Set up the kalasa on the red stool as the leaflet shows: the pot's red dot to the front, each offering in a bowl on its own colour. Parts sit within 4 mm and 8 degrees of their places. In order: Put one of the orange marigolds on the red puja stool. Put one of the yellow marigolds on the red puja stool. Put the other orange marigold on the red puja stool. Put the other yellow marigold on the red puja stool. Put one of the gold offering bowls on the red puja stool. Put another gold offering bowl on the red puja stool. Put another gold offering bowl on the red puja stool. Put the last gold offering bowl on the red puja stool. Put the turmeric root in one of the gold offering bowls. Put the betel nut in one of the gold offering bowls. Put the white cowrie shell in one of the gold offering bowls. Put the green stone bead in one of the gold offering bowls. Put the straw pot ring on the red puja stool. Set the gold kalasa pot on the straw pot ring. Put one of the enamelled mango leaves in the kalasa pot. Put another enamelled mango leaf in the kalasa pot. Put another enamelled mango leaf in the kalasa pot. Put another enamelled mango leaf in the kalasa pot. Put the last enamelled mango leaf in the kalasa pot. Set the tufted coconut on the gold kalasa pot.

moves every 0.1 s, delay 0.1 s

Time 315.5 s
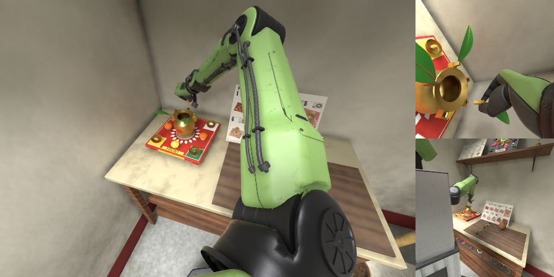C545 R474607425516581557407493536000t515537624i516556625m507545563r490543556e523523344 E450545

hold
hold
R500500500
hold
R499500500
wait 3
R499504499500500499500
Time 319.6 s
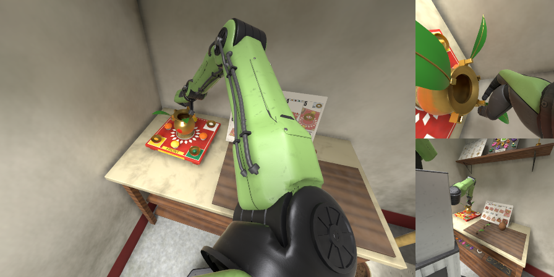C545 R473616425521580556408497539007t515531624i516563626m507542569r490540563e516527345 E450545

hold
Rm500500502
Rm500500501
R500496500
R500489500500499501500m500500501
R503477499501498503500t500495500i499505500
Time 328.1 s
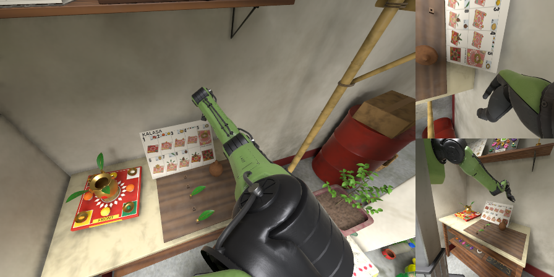C545 R518633421581556517447558562015t515526624i515567626m506544574r490540566e523600337 E450545

B500500482
R498500499
hold
hold
hold
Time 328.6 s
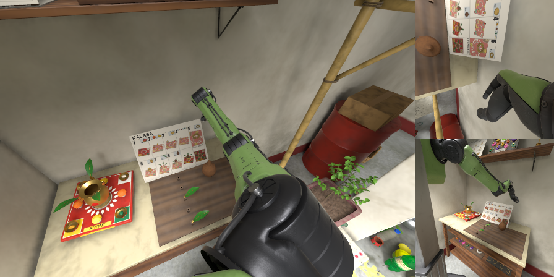C545 R517633421581556517447558562015t515526624i515567626m506544574r490540566e525600336 E450545

hold
R496505497497497499500
R489511492493493497500
R479520486488486495500
R471529480484480493500
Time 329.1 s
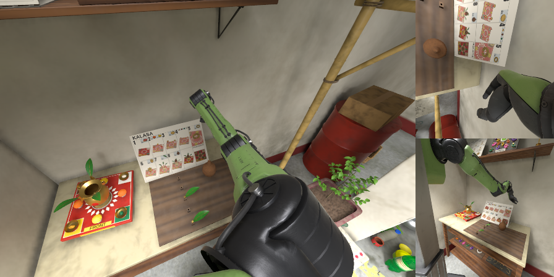C545 R514637418582554520445564553015t515526624i515567626m506544574r490540566e523601336 E450545

R466534475481477492500
R464537472480475492500
R460538469480474494500
R459539467481474495500
R459538463481476496500
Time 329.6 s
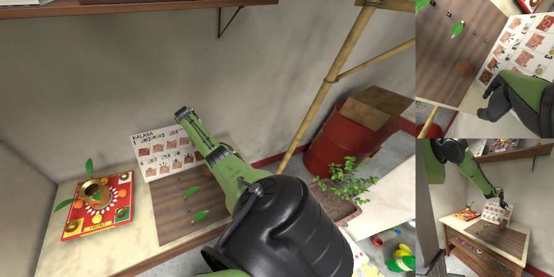C545 R494656404575554538442582499015t515526624i515567626m506544574r490540566e510607330 E450545

R460535459481478497500
R461531455481479497500
R463529451480480497500
R466526448479481497500
R469524445479481496500
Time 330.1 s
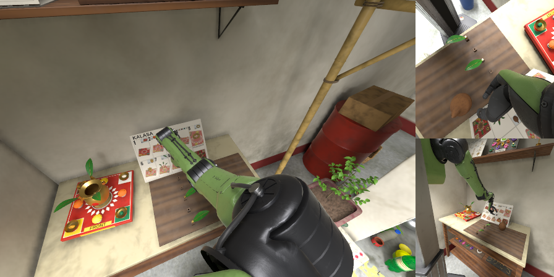C545 R473675380562565544459575447015t515526624i515567626m506544574r490540566e496613320 E450545

R474523442478481496500
R479522441478480496500
R487522439476479496500
R496522439475479495500
R508523442475479495500
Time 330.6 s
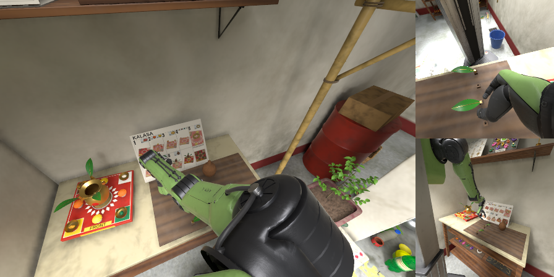C545 R462688347551578535493545411015t515526624i515567626m506544574r490540566e485617308 E450545

R519524446475479496500
R529523453475480497500
R534521462478483497500
R528516473483488498500
R517509484490493499500
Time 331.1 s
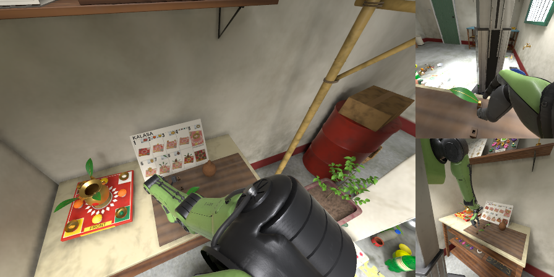C545 R476700321547587516529502404015t515526624i515567626m506544574r490540566e488625296 E450545

R508504493495497499500
R502501498
hold
hold
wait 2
R500502500501500502500
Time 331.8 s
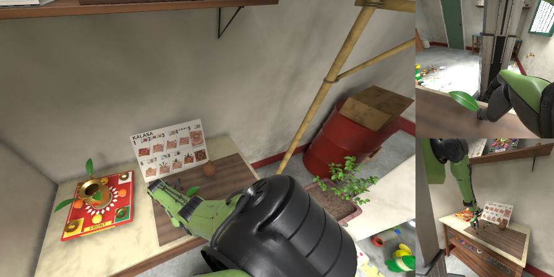C545 R479702318547587512533495406015t515526624i515567626m506544574r490540566e490627295 E450545

R501504500502499504500
R503509499502497506500
R504513500501495508500
R503514500500496505500
R500514500t500504500i500494500
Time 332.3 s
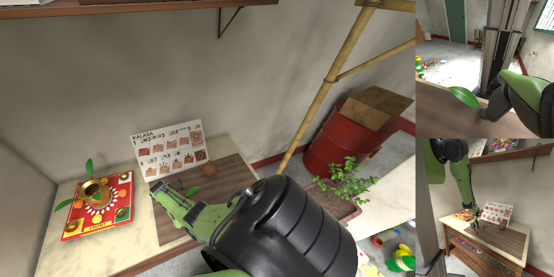C545 R479706318539591516537500407015t515526624i515567626m506544574r490540566e495630291 E450545

R499511500t500505500
R499508500i501493500
Rt500504500i501493499
Rt500503500i501493500
Rt500504500
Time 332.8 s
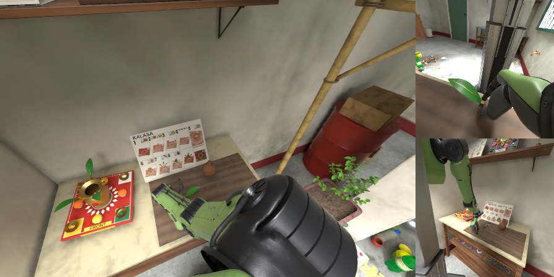C545 R480711318537591516538500408006t515531624i516560626m506544574r490540566e492628294 E450545

Rt500504500i500495500
Rt500504500i500500499
Rt500501500i500498499
Rt500504499i501492498m500500499
Rt501508497i502487496m500500497r500500497
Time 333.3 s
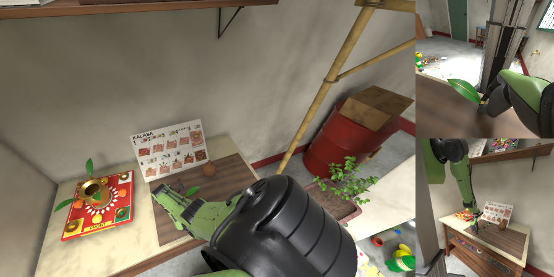C545 R480711318537591516538500408000t515535625i516557626m506544574r490540566e492628294 E450545

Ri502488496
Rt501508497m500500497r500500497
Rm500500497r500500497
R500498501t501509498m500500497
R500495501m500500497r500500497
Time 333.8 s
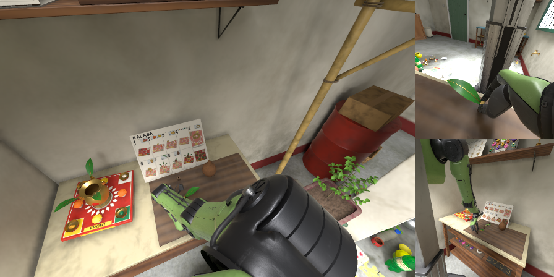C545 R480711318537591516538500408000t515535624i516554626m506544570r490540562e492628294 E450545

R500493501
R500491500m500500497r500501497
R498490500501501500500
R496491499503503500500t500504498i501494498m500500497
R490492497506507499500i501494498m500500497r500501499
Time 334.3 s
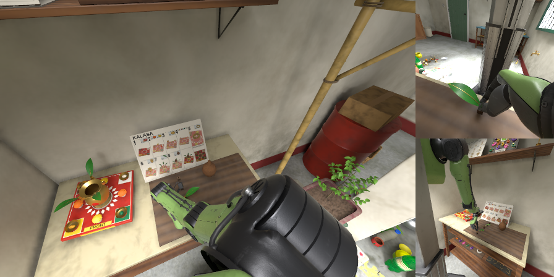C545 R479707318537591517538501407000t516539624i517550624m506544566r490541558e495630291 E450545

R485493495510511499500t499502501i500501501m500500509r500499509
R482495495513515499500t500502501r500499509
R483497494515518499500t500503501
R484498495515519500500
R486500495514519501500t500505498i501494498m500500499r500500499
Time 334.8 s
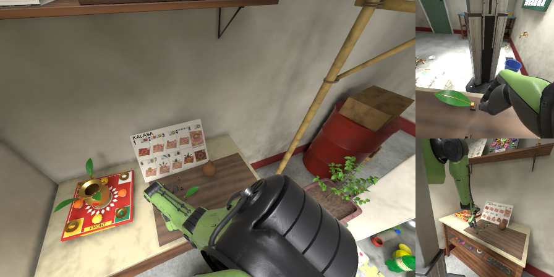C545 R472704316543587525516520403000t515539625i517552626m506544574r490540566e494631287 E450545

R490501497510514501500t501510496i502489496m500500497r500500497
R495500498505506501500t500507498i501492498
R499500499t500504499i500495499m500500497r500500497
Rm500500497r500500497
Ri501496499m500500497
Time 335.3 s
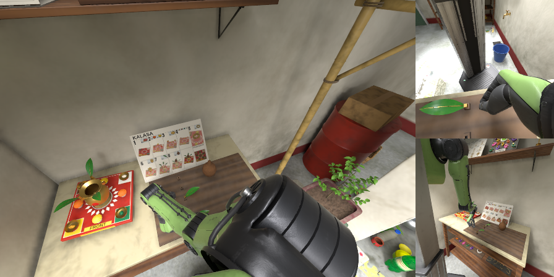C545 R467703315548583529496535406000t515540624i517551626m506544571r490540563e494632284 E450545

R502500501498498499500t500500499i500501500m500500499r500501500
R505500502495494498500t500493499i499511501m500500503r500500503
R511499504490489497500t500487500i499512500m500500505r500500505
R516499506486484496500t500488500i498517500m500500505
R519498507483482496500
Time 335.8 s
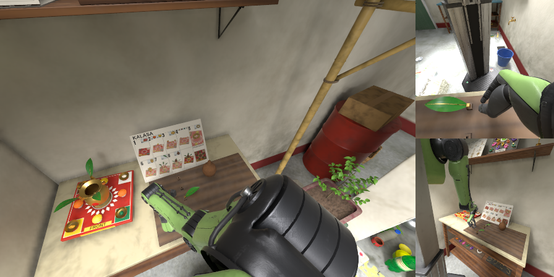C545 R470703316548584527506527404002t515533624i516557626m507544572r490540564e494631286 E450545

R519497506482484497500i499507500
R514497504485488498500
R509497503490493499500
R505498501495497499500
hold
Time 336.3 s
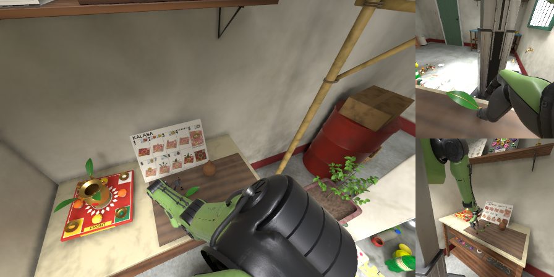C545 R478702318546588514531499405016t515526624i515568626m507544574r490540566e492628293 E450545

hold
hold
hold
R500502500501499502500
R501504500501497505500
R503509500499495505500
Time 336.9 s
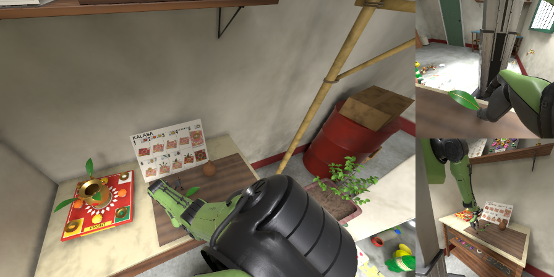C545 R479703318544589515533499406016t515525624i515568626m507544574r490540566e492628293 E450545

R504514500497495504500
R502515501497496502500
R499514501499499501500t500504500i500496500
R499510500t500505500i500495500
R500506499i500495500
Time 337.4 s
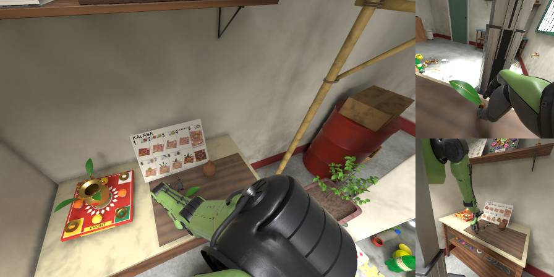C545 R480710318539591514539498408013t515527624i515567626m507544574r490540566e491627294 E450545

R500503499t500504500i500495500
Rt500503500i500495500
Rt500503500i500495500
Rt500504500i501495500
Rt500504500i501495500
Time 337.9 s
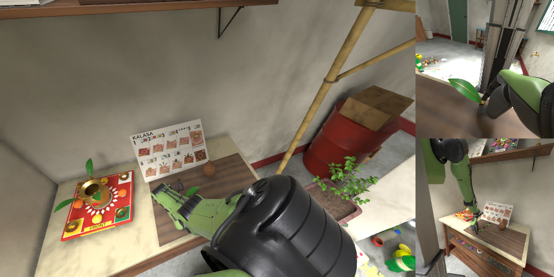C545 R480711318539591514538498408004t515533624i516559626m507544574r490540566e490626296 E450545

Rt500504500i501494500
Rt500504500i500499499
Rt500502499i500495498
Rt501507498i502491497m500500498r500500498
Rt501508497i502489496m500500497r500500497
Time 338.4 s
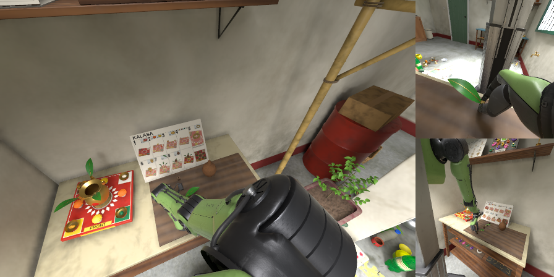C545 R479711318539591514538498408000t515536624i516557626m507544574r490540566e490626296 E450545

R500499500m500500497
R500496500m500500497r500500497
R500493501t501508497i501491497m500500497r500500497
R500491501m500500497
R500489500m500500497r500500497
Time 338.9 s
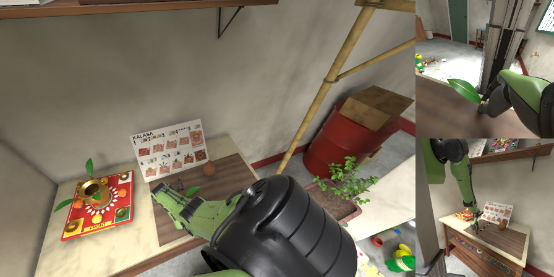C545 R479709318539591514539498408000t515536624i516555625m507544569r490540561e491627294 E450545

R500490500
R501492499m500500497r500501497
hold
R500498500500500500500m500500497r500501498
hold
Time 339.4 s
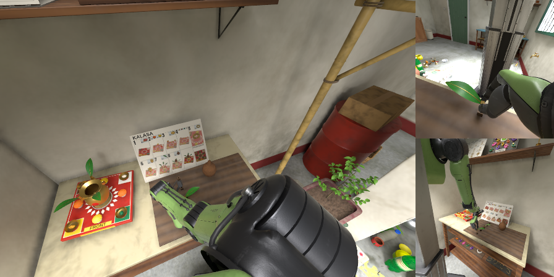C545 R479705318539591515539498408000t515536624i516555626m507544566r490541557e494630292 E450545

hold
Rm500501498r500501499
hold
R501500501
R503500504501501499500
R505499508503503497500
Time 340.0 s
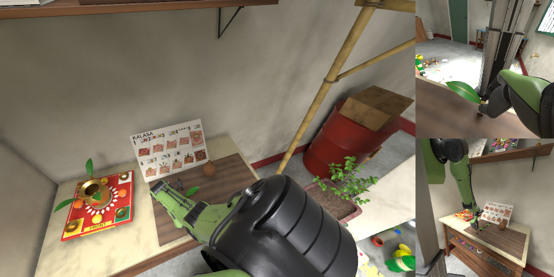C545 R480705318539591515539498408000t515536624i516555626m507545563r490543556e495630292 E450545

R510497516505507494500
R516495524508510491500
R522490529509513488500
R526484532509515485500
R527480532510516485500
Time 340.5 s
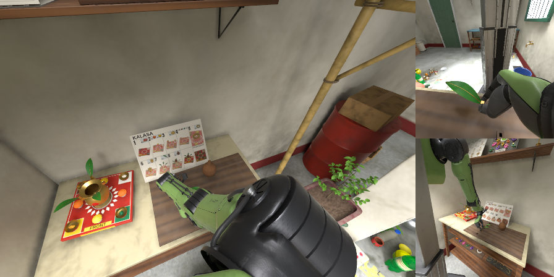C545 R489701330556581517522506403000t515536624i516555626m507545563r490543556e494626300 E450545

R525479529512516486500
R522482527514516488500
R519487526516515490500
R516492526517515492500
R513496526519515494500
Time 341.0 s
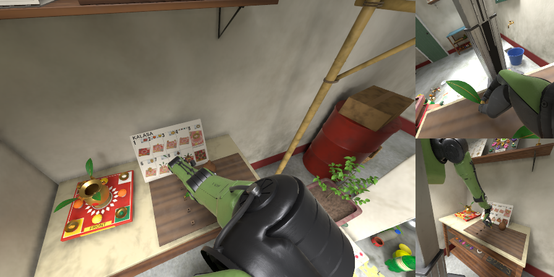C545 R502692346578561515495529404000t515536624i516555626m507545563r490543556e495617314 E450545

R509499526520514497500
R506502525520512499500
R504502525521512500500
R502503524521513500500
R499502523520514501500
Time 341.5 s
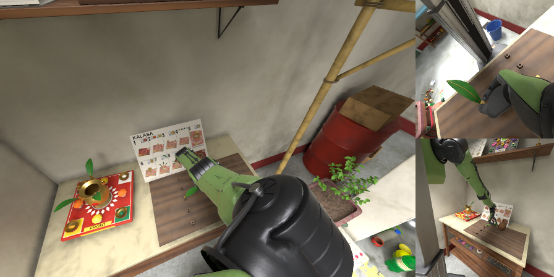C545 R507691360584552515474563426000t515536624i516555626m507545563r490543556e497612321 E450545

R496500522520514501500
R494498520520514501500
R494497517519515501500
R492495515518516501500
R490495514517517502500
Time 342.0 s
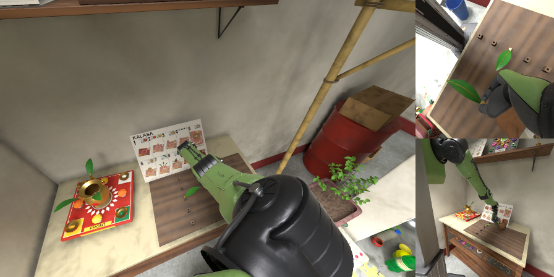C545 R504690370587549509457583464000t515536624i516555626m507545563r490543556e500611323 E450545

R490494512517518502500
R489492511517518502500
R490492509515518502500
R491491508515519503500
R492491507515519503500
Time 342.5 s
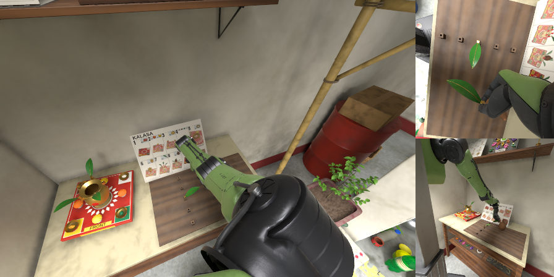C545 R499686376585552494449586508000t515536624i516555626m507545563r490543556e503613323 E450545

R493492506513518503500
R496495504508511502500
hold
R500500500500501500500
hold
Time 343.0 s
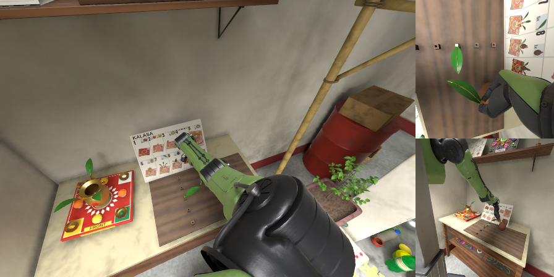C545 R496684378581556485450581532000t515536624i516555626m507545563r490543556e506615322 E450545

hold
R497495502506508501500
R495491505511517503500
R495490506513520504500
R496490505513521504500
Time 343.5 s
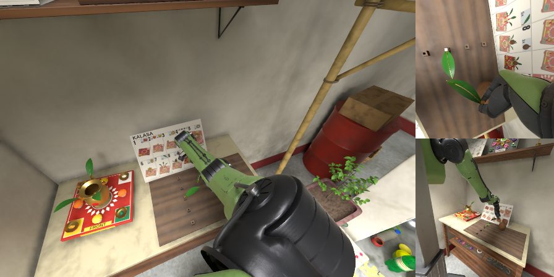C545 R495682379576561477455575548000t515536624i516555626m507545563r490543556e507615322 E450545

R497489505513521504500
R498489505512521504500
R499489504512521504500
R499488504512521505500
R500488504512520505500
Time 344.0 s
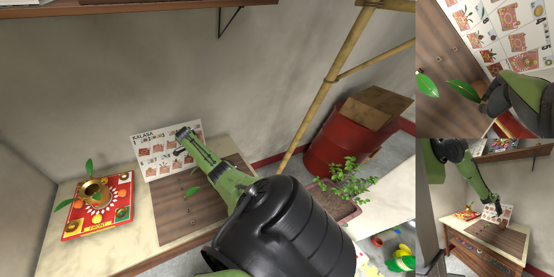C545 R493676381559573466476556579000t515536624i516555626m507545563r490543556e513617321 E450545

R501488504512521505500
R502488503511521505500
R502488503511521505500
R503488503511521505500
R505488502511521505500
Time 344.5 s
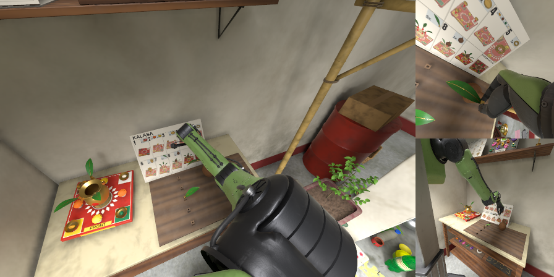C545 R492670383537586464506536593000t515536624i516555626m507545563r490543556e519618320 E450545

R505487501511521505500
R506487501511521505500
R506486501512521506500
R506487500512521506500
R507486500512521506500
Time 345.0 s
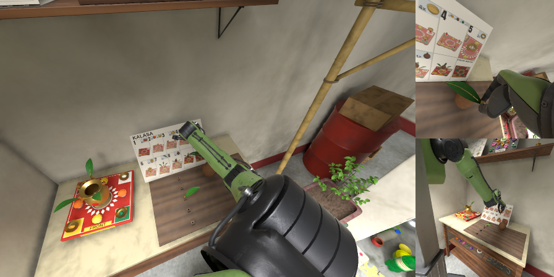C545 R494663384515596474541518589000t515536624i516555626m507545563r490543556e526619319 E450545

R508486500511521506500
R508487499511520506500
R508487499512520506500
R508486498512520506500
R509486497512520506500
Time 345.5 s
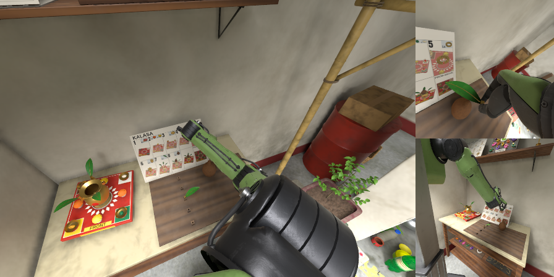C545 R498656385497600495572506569000t515536624i516555626m507545563r490543556e533619318 E450545

R508487497511517506500
R506489498509514505500
R505493498506510503500
R503495499504506502500
hold
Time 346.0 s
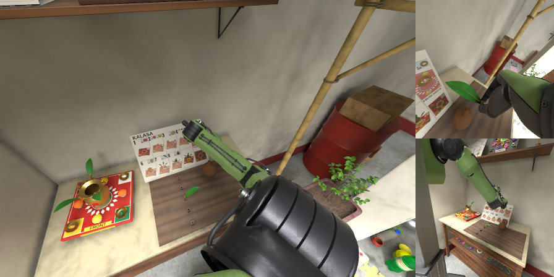C545 R501651384489598514587503549000t515536624i516555626m507545563r490543556e539618318 E450545

hold
hold
B500500502
B500500508
B500500517
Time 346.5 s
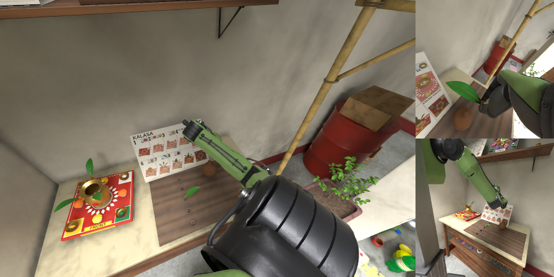C545 R501650385489598515588503548000t515536624i516555626m507545563r490543556e540618318 E450545

B500500527
B500500536
R498500499 B500500543
B500500550
B500500557
